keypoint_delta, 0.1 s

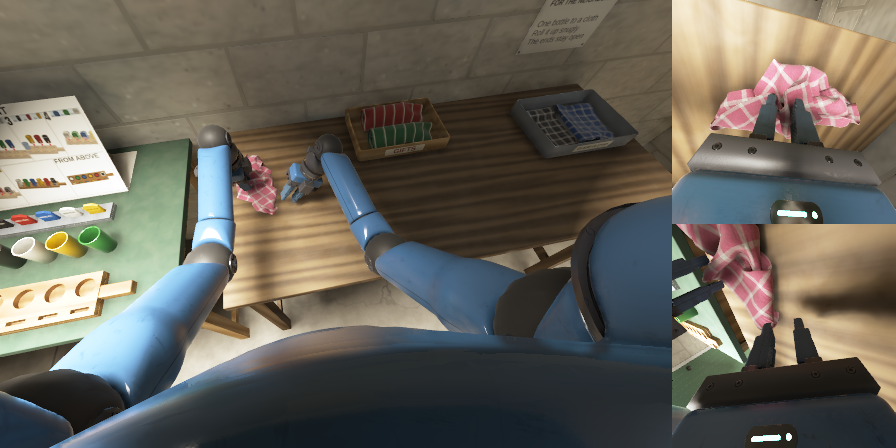R -148 696 482, -58 81 -12, 79 59 16, 29. L -295 695 534, 3 99 17, -21 -16 96, 24. Base. Camera 754, 0 88 48, 100 0 0

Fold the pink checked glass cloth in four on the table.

L500500500501501496499500505 B500500500
